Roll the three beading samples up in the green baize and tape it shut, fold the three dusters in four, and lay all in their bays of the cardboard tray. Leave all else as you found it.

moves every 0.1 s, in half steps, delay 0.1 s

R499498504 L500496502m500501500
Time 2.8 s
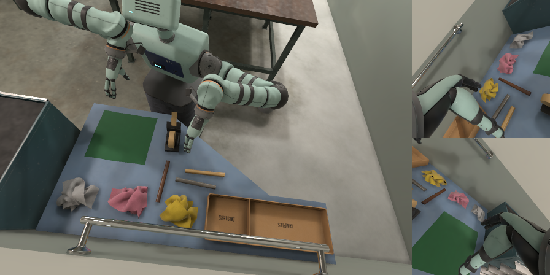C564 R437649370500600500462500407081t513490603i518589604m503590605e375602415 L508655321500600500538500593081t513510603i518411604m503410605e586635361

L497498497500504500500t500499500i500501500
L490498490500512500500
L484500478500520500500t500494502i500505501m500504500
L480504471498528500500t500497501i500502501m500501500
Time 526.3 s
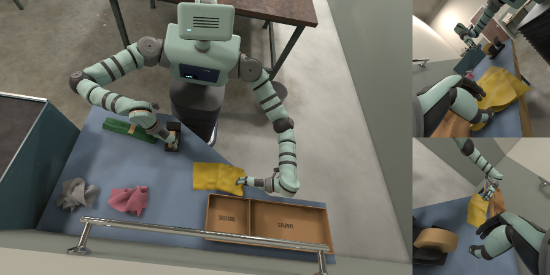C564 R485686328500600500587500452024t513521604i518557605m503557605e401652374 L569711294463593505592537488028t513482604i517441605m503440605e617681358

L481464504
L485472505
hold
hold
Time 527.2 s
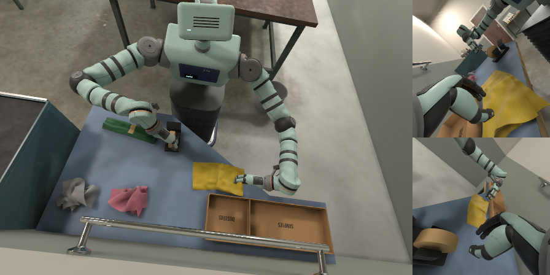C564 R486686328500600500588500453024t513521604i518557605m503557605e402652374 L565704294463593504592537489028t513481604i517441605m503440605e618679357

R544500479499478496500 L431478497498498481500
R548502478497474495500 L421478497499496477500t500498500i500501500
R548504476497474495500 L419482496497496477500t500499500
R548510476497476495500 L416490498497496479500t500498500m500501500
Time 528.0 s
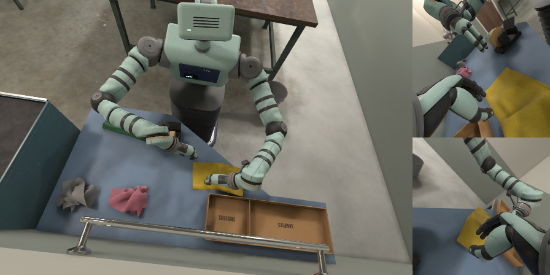C564 R506692317506600499599493484024t513521604i518557605m503557605e421662360 L532701292495600502600505493025t513479604i517442605m503442605e599672344

R535562481495484495500 L430520501500494480500t500499500
R526556492495488497500 L448524503500496484500t500500499
R517550498 L468530505
R510540500 L483528504t500501500
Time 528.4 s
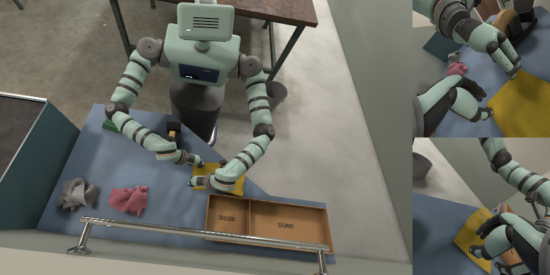C564 R514706312510599497599490496024t513521604i518557605m503557605e431672358 L517707291510599504599490496024t513478604i517442605m503442605e584670340

R506526501 L493522505
R502514502 L499514504
L500504502500500500500
hold
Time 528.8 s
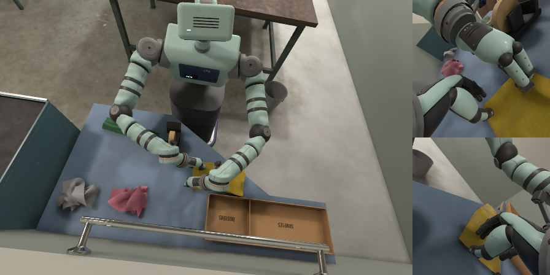C564 R516713311510599496599490497024t513521604i518557605m503557605e433677358 L514713292510599503599490496024t513479604i517442605m503442605e582673340

hold
L499496504
hold
R497500503 L501498504
R495504505 L503504505
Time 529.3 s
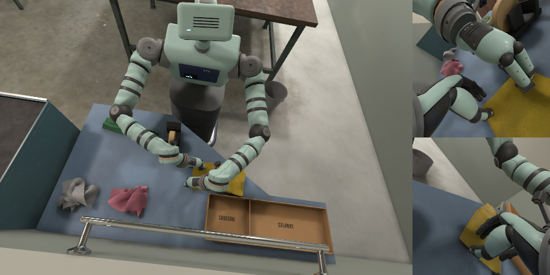C564 R515713311510599496599490497024t513521604i518557605m503557605e432677358 L514713292510599503599490496024t513479604i517442605m503442605e582673340

R495506505 L503506505
R497508503 L501508504
R500506502
L500500502
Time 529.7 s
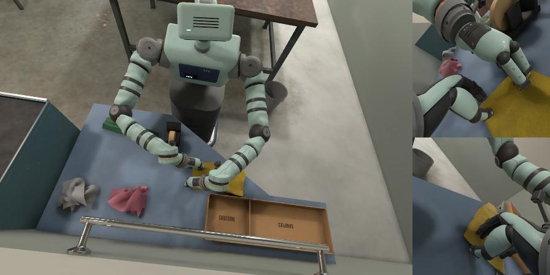C564 R515715312510599496599490497024t513521604i518557605m503557605e432678359 L515715292510599503599490496024t513479604i517442605m503442605e582674341

hold
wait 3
L501498504
L503498505
hold
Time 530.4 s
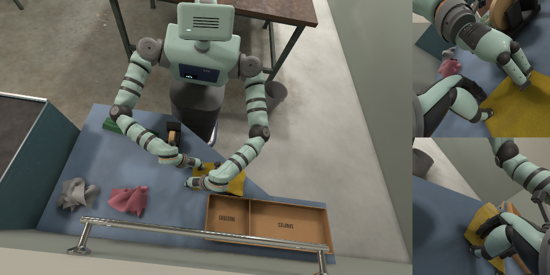C564 R515715312510599496599490497024t513521604i518557605m503557605e432678359 L515715292510599503599490496024t513479604i517442605m503442605e582674341

hold
L500496502
hold
R500498502
R500500502 L500500502
hold
R500502502 L502502502
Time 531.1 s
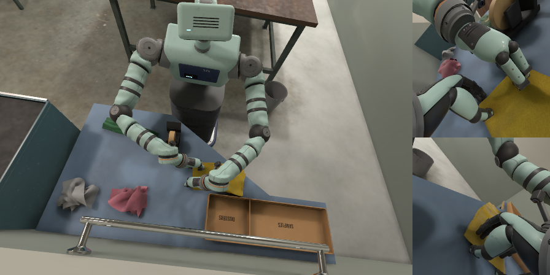C564 R515715312510599496599490497024t513521604i518557605m503557605e432678359 L515716292510599503599490496024t513479604i517442605m503442605e582674341

hold
R500500502 L502502502
R502500502t500502500i500499500 Lt500498500
R503500503t501506499i500496499m500498500 L503502503t500494499i500503500m500501500
R504500501t501509498i500494498m500497499 L506500501t501491498i500505499m500503499
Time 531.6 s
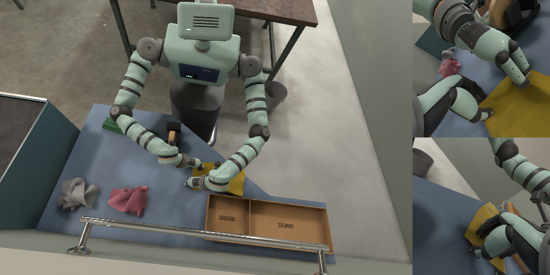C564 R515715312510599496599490496023t512522604i518557605m503557605e432678359 L515716292510599503599490496023t513478604i517443605m503443605e582675341

R506500501t501510497i500494498m500497499 L508500502t501490498i500506499
R508498502t500506499i500497500 L510500502t501494499
R510496502t500504499i500497500m500498500 L510498502t500495499i500504499m500502500
R510498502t500503500 L510498502m500503500
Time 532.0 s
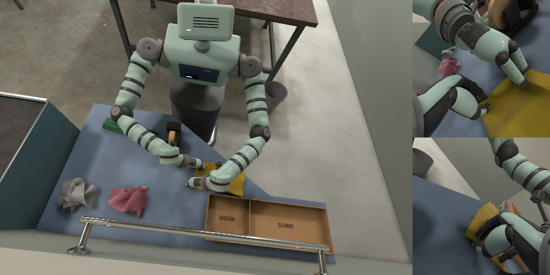C564 R516716312510599496599490497009t513531602i518551604m504554604e433678359 L516716292510599503599490496009t514469603i517448604m503446604e583675341

R507500504t500503499i500497499m500498500 L510500502t500497499i500503499
R503500503t500503500m500498500 Lt500497499i500502500m500502500
Ri500498500m500498500 Li500502500
R500500502t501503500i500498500 L502500502m500501501
R500502502t501504499i500497500m500498500 L502502502t500498500i500502500
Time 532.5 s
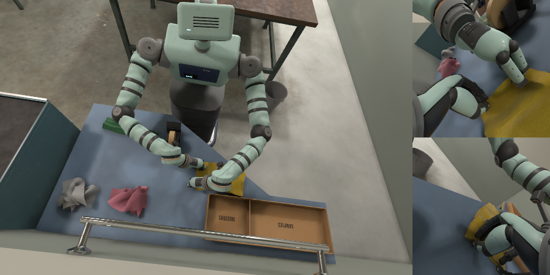C564 R517716312510599496599490497005t513533603i518549604m504552604e434679359 L517716292510599503599490496003t514466602i517451604m503449603e584675341

Rm500498500 Lm500501501
Rt501505498i500496499m500497499 Lt500498500i500502500
Rt501505499 Lt500497499i500503499m500502500
hold
Rm500499500 Li500503499
Ri499495499
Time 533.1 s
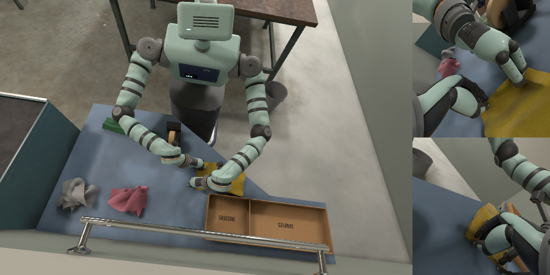C564 R517716312510599496599490496002t513534603i518548604m504549604e434679359 L517716292510599503599490496001t514465602i518452604m503452604e584675341

R500500502t501505498m500499500 L502500502
R502494500 L503494503
R502486500t501506498m500498500 L504484501t500496499
R503476503 L504474501
R503470503 L503470503m500501500
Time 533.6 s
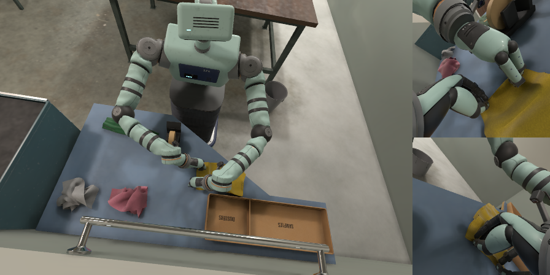C564 R518715312510599496599490497000t513535602i517547604m504548604e434678358 L518715292510599503599490496000t513464602i518453604m503452604e585674341

R506466501i500495499 L505466503i500503499
R508466502 L508466502
R508470502i500495498m500499500 L508470502
R506476501t501504499i500496498 L506474501t500497499m500501500
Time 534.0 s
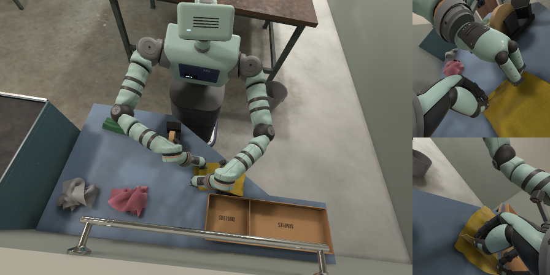C564 R519708312510599496599490496000t513537602i517545605m504547604e435674357 L519709292510599503599490496000t513464602i518453604m503453604e586671341

R503484503t501504499 L503484503
hold
Rt500498502i500498501m500498501 Lt500504503i500498502m500501501
Lt500503503i500499502m500502501
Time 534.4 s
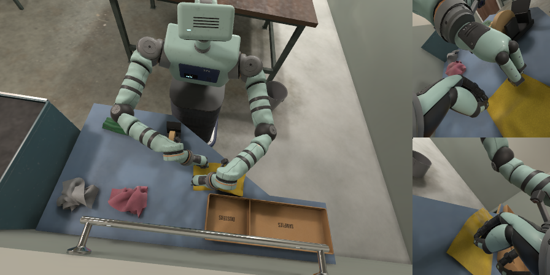C564 R520705312510599496599490497000t513538602i518545604m504546604e435672356 L520705292510599503599490496000t513463602i518454603m503454604e587669340

Rt500499502i500497501m500497501 Lt500502502i500501501m500503501
Rt500496501i500502500m500502501 Lt500503501i500500501m500498501
R495496503i500502499m500503500 L497496503
R493496503502500502500t500496500i500505500m500504500 L493496503500500502500t500505500i500497500m500495500
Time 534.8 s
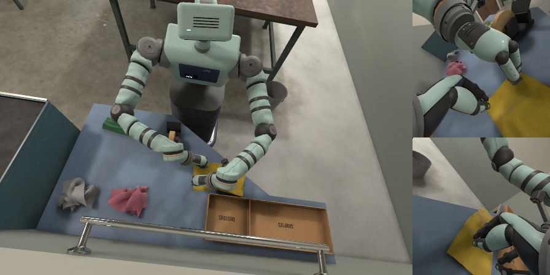C564 R520705312510599496599490497000t512535605i518545606m504544605e435672356 L520706292510599503599490496000t513466604i518453605m503455605e587669340

R491498502t500496500i500505499m500504500 L489498504497500503500
R489500504502500502500i500503500 L491500504497500503500t500503500m500497500
R489500504502500502500t500495500i500504500m500505500 L491500504499500504500t500504500i500496500m500496500
R491502502502500502500i500503500m500503500 L491500504499500504500t500504500i500496500
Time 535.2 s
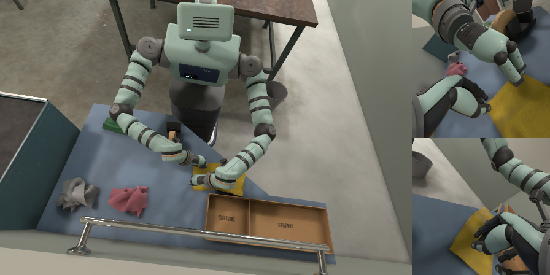C564 R518705312508600497600491496007t512530605i518549606m504549605e434672356 L518706292508600502600492496007t513471604i518451605m503450605e587670340

R493504503502500502500t500494500i500505500m500505500 L493502503497500503500t500505500i500495500m500495500
R495504503502500502500t500497500i500503500m500502500 L495502503497500503500t500503500m500497500
R495504503502500502500t500495500i500506500m500505500 L495504503499500504500t500505500i500495500m500495500
R495506503502498502500t500497500i500503500m500503500 L497506503499500504500i500497500m500497500
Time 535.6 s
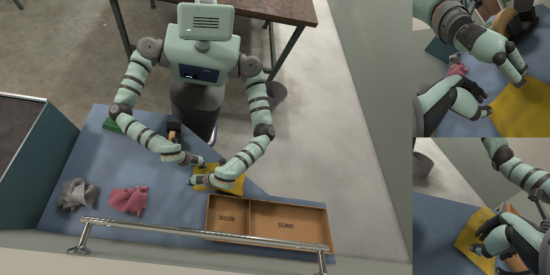C564 R516707312507600499600493496017t512524605i518554606m504554605e434672357 L516707292506600501600494496017t512475605i518446605m503446605e587672341

R498508502502498502500t501494500i500506500m500506500 L499506504497500503500t500506500i500495500m500495500
R500510502502500502500t501497500i500502500m500503500 L500510502497500503500t500503500i500497500m500497500
R500516502t500496500i500504500m500504500 L500516502t500504500i500496500m500496500
R500518502 L499518504
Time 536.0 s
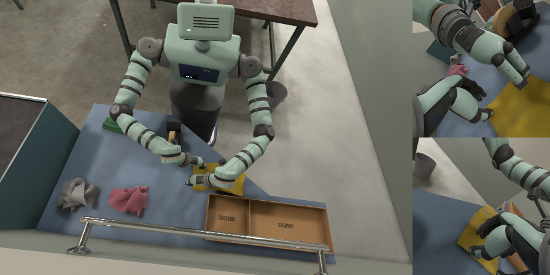C564 R516709312505600500600495497027t513520605i518559606m503559605e434673357 L516709292503600500600497496027t512481604i518441605m503441605e587674341

Rt500498500
L500500502
hold
hold
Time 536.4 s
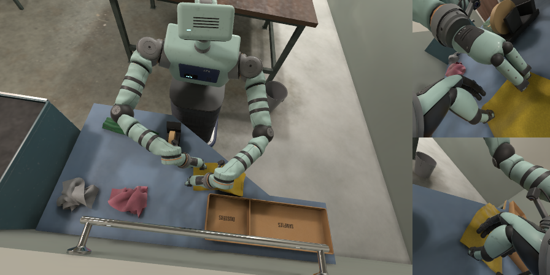C564 R516712312505600500600495497031t513517605i518561606m503561605e435674357 L516712292503600500600497496032t512483604i518438605m503438605e587676342

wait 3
R498498502
hold
hold
R502502502 L502502502500500498500t501500500m500501500
R502510500 L504510501
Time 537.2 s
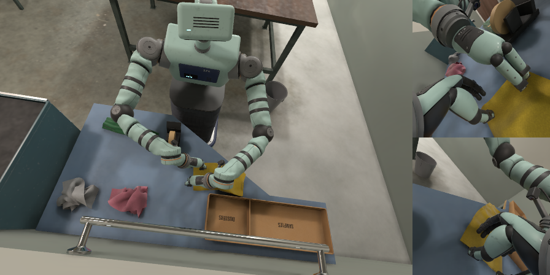C564 R515712312505600500600495497031t513517605i518562606m503561605e435674357 L516712292503600500600497496032t512483604i518438605m503438605e587676342

R502512500 L504512501498500498500
R500510500 L502510500
R500504500
hold
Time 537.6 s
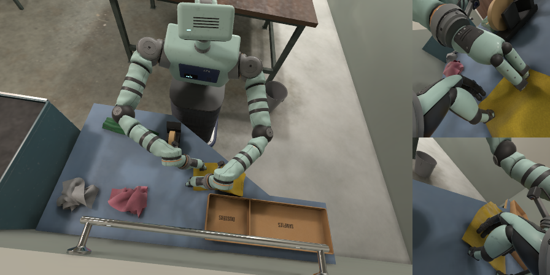C564 R516715311505600500600495497031t513517605i518562606m503561605e435676357 L517715292504600500600496496032t513483604i518438605m503439605e587677342

hold
hold
R500498502 L501500504
R500500502
R499500504 L500498502
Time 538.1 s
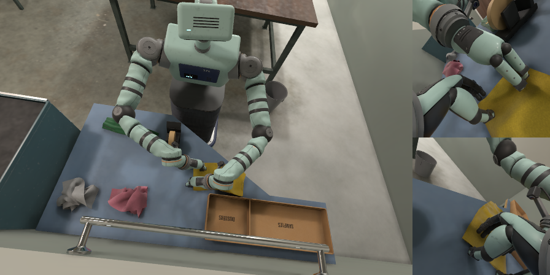C564 R516715311505600500600495497031t513517605i518562606m503561605e436676357 L517715292504600499600496496032t513483604i518438605m503439605e587677342

R499500504 L500498502
L500500502
R502502502t500502500i500498500m500498500 L500500502t500498500i500502500m500502500
Rt501505499i500496499 L502500502t500496500i500502500m500501500
R503502503t501509499i500494499m500497500 L503502503t500492499i500505499m500503499
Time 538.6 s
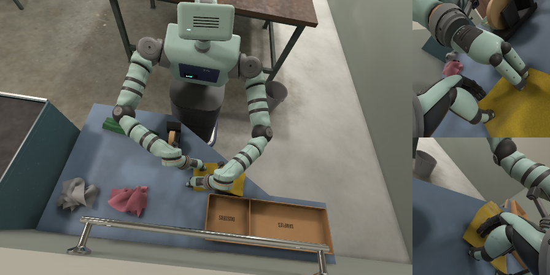C564 R516716311505600500600495497031t512517604i518561606m503561605e436676357 L517716292504600499600496496031t513483604i518439605m503439605e587677342

R506502501t501512498i500493499m500497499 L506502501t500489498i500508499m500504499
Rt501511498i500494499m500497499
R504500501t501509498i500495499m500497499 L506500501t500493498i500507499m500503499
R504500501i500495499m500497500 L508500502t500495499i500505499m500503500
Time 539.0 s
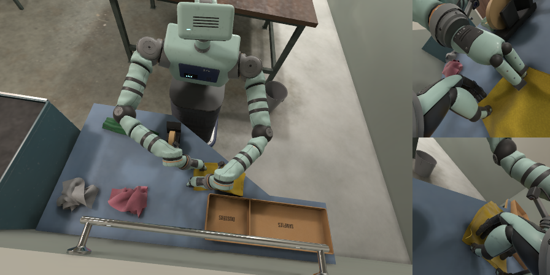C564 R517716311505600500600495497016t513527603i518555605m504557604e436676357 L517716292504600500600496496016t513473603i518444605m503443604e587677343

R503500503 L506502501i500504499m500503500
R503500503t500503500m500498500 L506500501i500503499
R506502501t500503500i500497500m500498500 L508500502t500497500i500504500m500502500
R506502501 L508502502m500502500
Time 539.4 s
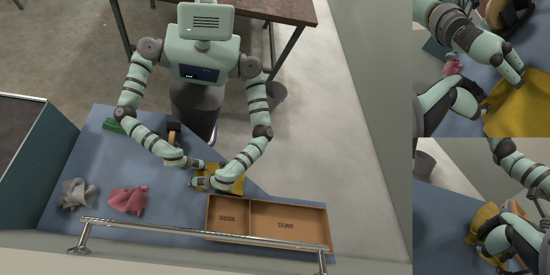C564 R518716311505600500600495497008t514532602i518550604m504554604e437677357 L518716292504600499600496496009t513469602i518448604m503447604e588678343

R506500501t500503499i500497500m500498500 L508502500t500497500i499504500m500503500
R506502501t500504499 L510502500t501496499i499505499m500503500
Ri500498499m500498500 Lm500503500
L504504501t501496499i500505499
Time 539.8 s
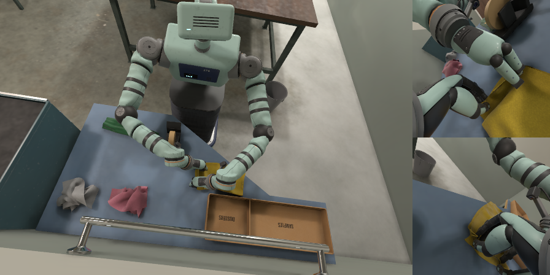C564 R519716311505600500600495497003t513533602i518547604m504551604e438677357 L519716292504600499600496496005t513467603i517450605m503449604e589678343

Rt501504499i500498500 Lm500502500
Lt500495499i500506499
Rm500499500 Lm500502499
Lt501494498i500506498m500502499
Rt501504499i500498499m500499500 Lt501494498i500507498m500502499
hold
Rm500499500
